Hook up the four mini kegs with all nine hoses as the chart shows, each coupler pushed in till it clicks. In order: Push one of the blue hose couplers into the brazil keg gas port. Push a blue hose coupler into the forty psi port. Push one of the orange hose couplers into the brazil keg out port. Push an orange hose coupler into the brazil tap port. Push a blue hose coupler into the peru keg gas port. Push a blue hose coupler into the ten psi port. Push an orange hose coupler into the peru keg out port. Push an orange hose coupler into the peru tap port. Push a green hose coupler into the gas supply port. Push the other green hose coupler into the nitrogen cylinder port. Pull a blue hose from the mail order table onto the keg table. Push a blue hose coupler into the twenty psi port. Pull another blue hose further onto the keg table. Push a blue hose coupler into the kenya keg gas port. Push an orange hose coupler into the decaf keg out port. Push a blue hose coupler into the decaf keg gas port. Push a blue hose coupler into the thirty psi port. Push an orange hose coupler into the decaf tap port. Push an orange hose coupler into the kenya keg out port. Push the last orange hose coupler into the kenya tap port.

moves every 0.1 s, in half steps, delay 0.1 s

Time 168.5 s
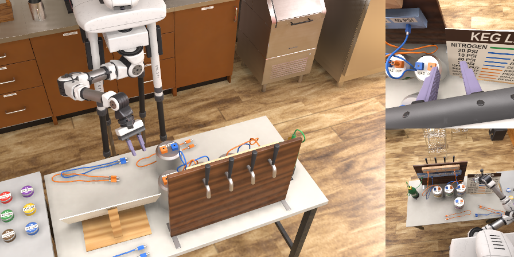C545 R442830541534582454419500441036e355807623

B508453501
B508452501
B508452500
B508452500
B508452500
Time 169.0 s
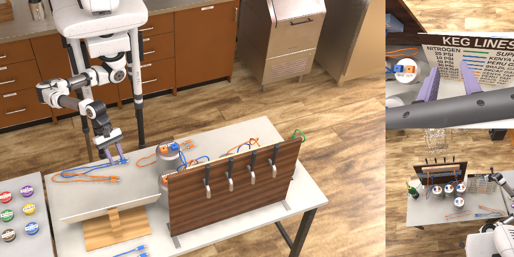C545 R421830528534582454419500441036e333807610

B508452500
B508453500
B508454500
B508454500
B508455500
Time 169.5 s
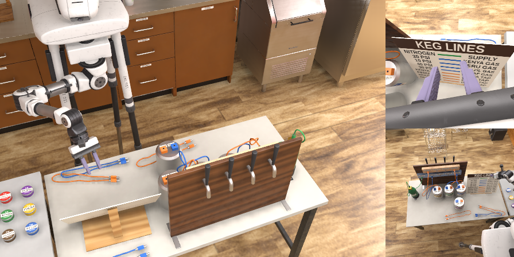C545 R400830515534582454419500441036e312807597

B508456500
B507457500
B507459500
B507460500
B507462500
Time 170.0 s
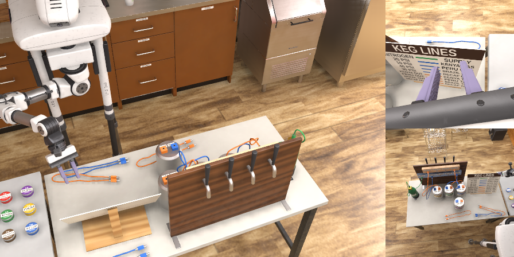C545 R380830504534582454419500441036e293807585

B506464500
B506466500
B505468500
B505470500
B505472500
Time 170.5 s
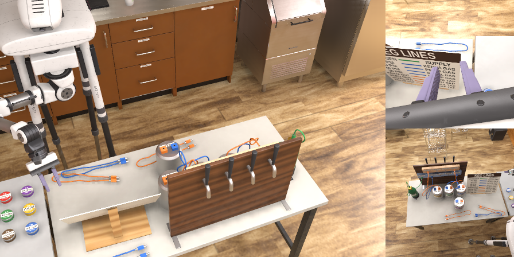C545 R365831495534582454419500441036e278807576

B504475500
B504477500
B503480500
B503483500
B502486500
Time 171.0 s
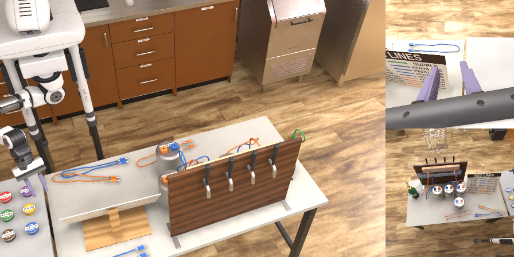C545 R355831489534582454419500441036e268807571

B502488500
B502491500
B501494500
B501497500
hold
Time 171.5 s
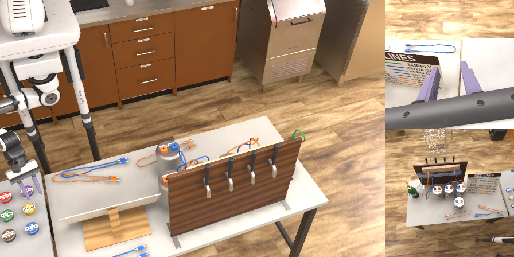C545 R352831487534582454419500441036e264807568

hold
R501506496500500500492
R506532485503498503500
R514564473509494507500
R517588461510492509500
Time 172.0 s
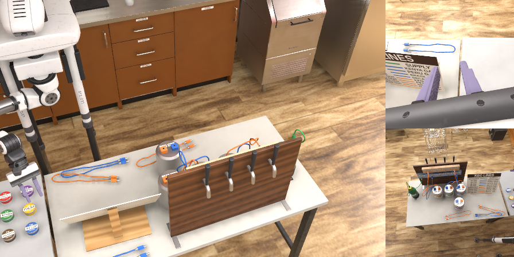C545 R353837484533584457421500439028e266809565

R515598454509492507500
R510600451507492504500
R508600450505492504500
R508600450504494501500
R508600450504494501500
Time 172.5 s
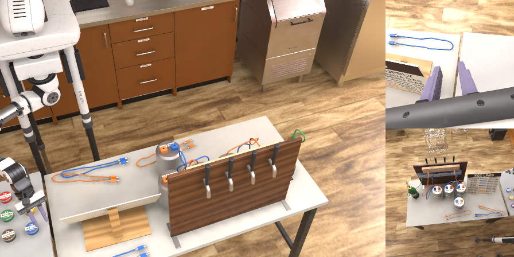C545 R356863471532588465425501434028e275820557

R511602453504494501500
R516602457503494503500
R523602463501494502500
R528602466501494502500
R535602472501496504500
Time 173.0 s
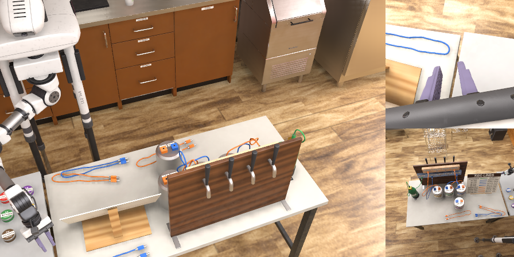C545 R361889460533589470429502430028e287833550

R537596477500496506500
R534582482
R527562487499498502500
R514534494
R505510497
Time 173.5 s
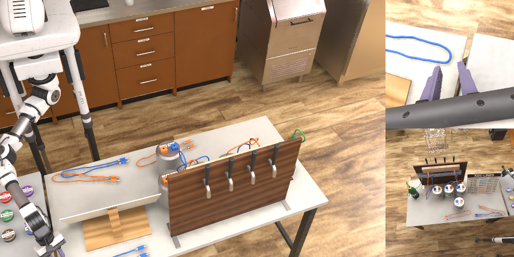C545 R368908456531591471431501428028e298841547

hold
hold
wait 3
R501498498
hold
hold
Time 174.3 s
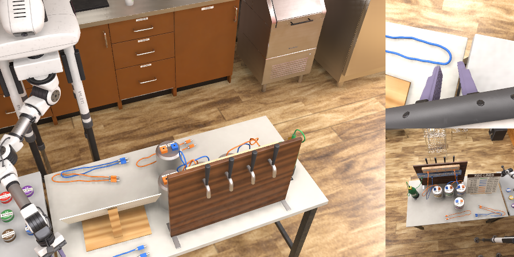C545 R368908456531591471431500428028e299841546

hold
R513530489499504502500
R525558478499508502500
R529572477500508500500
R522562479
R516554488
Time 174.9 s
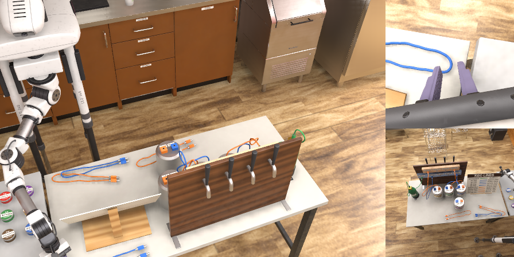C545 R372919452529591470428500431028e310847545

R512546493500502500500
R505530497
hold
R500502500
hold
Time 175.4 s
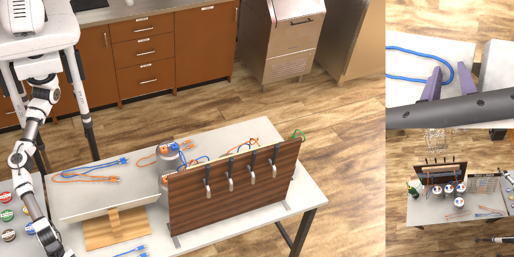C545 R374926450529591469427500432028e315850545

hold
R500506500
R500508500
hold
hold
R500508500500500500496
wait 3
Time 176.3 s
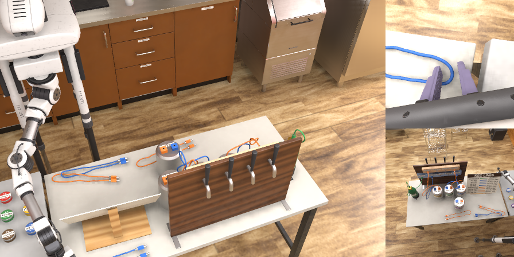C545 R374926450529590469427500432028e315850545

hold
R500508500500500500496
hold
R501508498500500500496
hold
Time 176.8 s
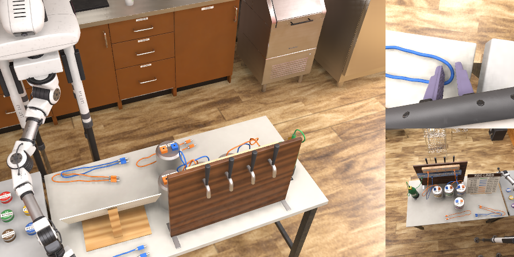C545 R374926450529590469427500432017e315850545

R501508498499500502496
hold
R501508498500500500496
hold
R499508498500500500497
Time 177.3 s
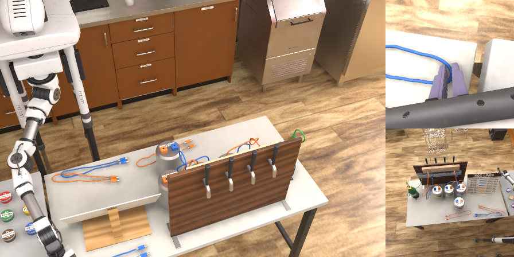C545 R375926451529590469427500431009e315850545

hold
hold
hold
R499508498500500500497
hold
hold
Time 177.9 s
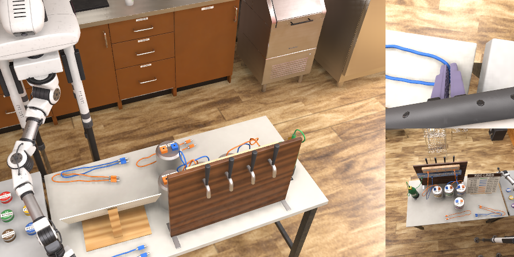C545 R375926451530590469427500431005e315850545

R497470497499500502506
R492428498
R488388497
R485374500
R485368500
